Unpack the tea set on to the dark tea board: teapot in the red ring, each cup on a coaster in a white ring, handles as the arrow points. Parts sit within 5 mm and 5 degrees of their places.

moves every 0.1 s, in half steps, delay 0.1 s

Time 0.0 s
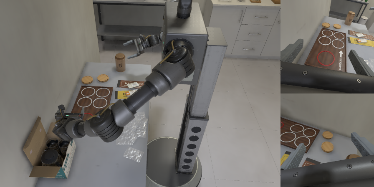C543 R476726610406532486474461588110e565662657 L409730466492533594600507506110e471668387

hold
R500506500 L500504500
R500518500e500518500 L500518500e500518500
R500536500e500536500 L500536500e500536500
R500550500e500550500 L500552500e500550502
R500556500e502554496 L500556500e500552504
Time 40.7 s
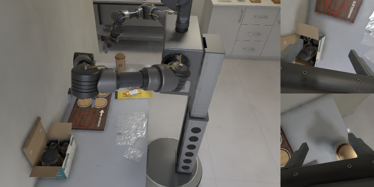C543 R445737639462589524530487594096e525669655 L423718467477597506597524495110e450629410

R504500502 L502498504 B494500439
B493500432
B493500427
R502500500 L500500500 B492501422
B492501420
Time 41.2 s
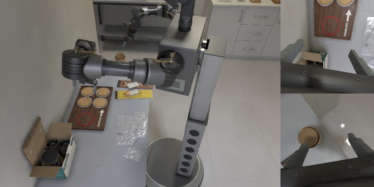C543 R485737664468589533552487584096e569669660 L423717502479597511593524472110e435629441

B492501418
B492501419
B492501420
B492501425
B493500429
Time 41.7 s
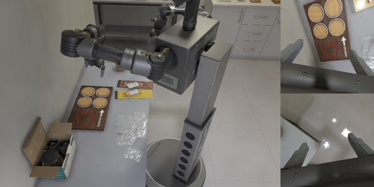C543 R541737679479589540575488566096e619669651 L433717543483597517581524446110e427629481

B493500436
B494500444
L498500498 B495500451
R498498500 B497500461
R496500500 B497500472
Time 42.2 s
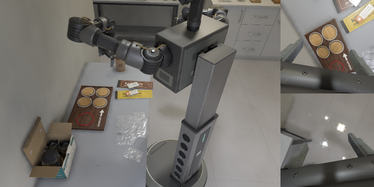C543 R582737679488589544587488548096e650669636 L448717569487597520568524430110e428629508

R494500500 L496500498 B498500484
R494500500 L496500496
hold
R498498500
hold
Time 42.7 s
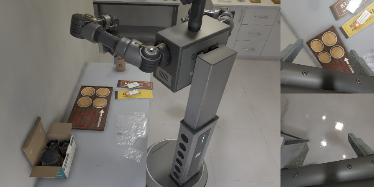C543 R589737679490589544589488545096e654669634 L451717573488597521565524428110e429629511

hold
hold
R500506500 L500506500
R498518500e500518500 L498520500e500518500
R498536500e500536500 L498536500e500536500
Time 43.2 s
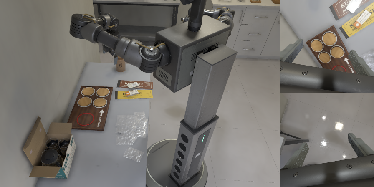C543 R589737679490589544589488545096e654670634 L451718573488597521565524428110e429631511

R500550500e500548500 L500550500e500548500
R500554500e502550498 L502554500e500552500
R502550500e502548498 L502550500e500550500
R500544500e500546500 L500544500e500546500
R500542500e500544500 L498542498e500544500
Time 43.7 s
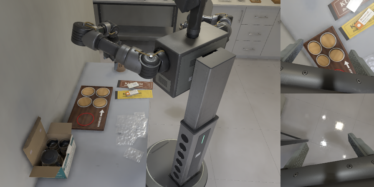C543 R589750679490589544589488545096e654682634 L451731573488597521565524428110e429643511

R500538500e500540500 L500538498e500540498
R500526500e500534502 L500526500e500530498
hold
L500500500
hold
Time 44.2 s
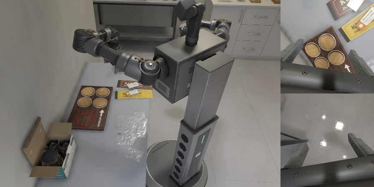C543 R588756679490589544589488545096e654689634 L451737573488597521565524428110e429649511

hold
hold
L493512486500484500494
L483524471498468500482
L472538451498448498500
